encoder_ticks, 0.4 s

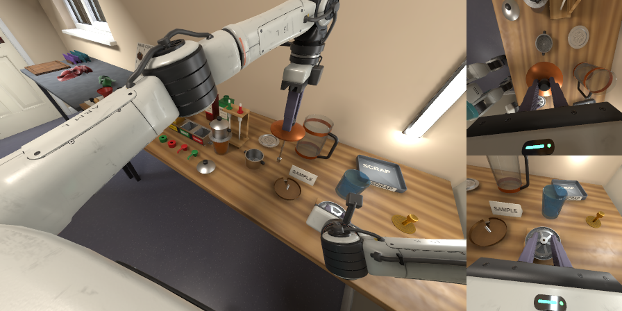R joints 84 29 -121 121 22 -91 -55, 491 -165 41, 74 -21 -64, -28 -96 0, 34. L joints 99 -5 -77 29 -94 103 114, 602 35 248, -1 -3 -100, 98 -18 0, 29. Torso joints 378. Base. Camera 146 30 531, 66 27 -70, 37 -93 0
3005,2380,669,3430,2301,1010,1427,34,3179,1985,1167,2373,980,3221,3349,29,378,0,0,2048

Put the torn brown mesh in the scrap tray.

3024,2378,686,3454,2328,995,1412,46,3179,1986,1167,2373,980,3221,3350,15,379,0,0,2048
